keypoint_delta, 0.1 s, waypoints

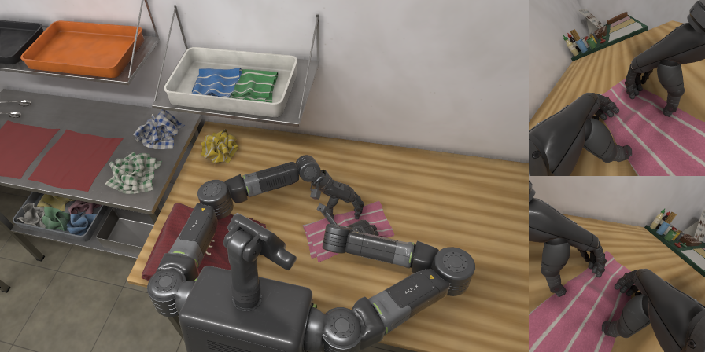R 163 1274 752, -7 96 25, 90 -5 44, 66, tips 15 7 125, 21 87 126, 4 88 125, -13 88 122, -28 90 109. L 139 1274 834, 5 96 -26, -100 5 2, 66, tips 15 -6 124, 21 -87 126, 4 -88 125, -13 -88 122, -28 -89 109. Base. Camera 1293, -8 78 63, 99 10 0

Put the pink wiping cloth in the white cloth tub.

R501506500496501499504501503t500500500i500500500m500498500r500498500l501499500 L500507499504499500495499500t500498500i501501500m500502500r500502500l500499500 B500500500
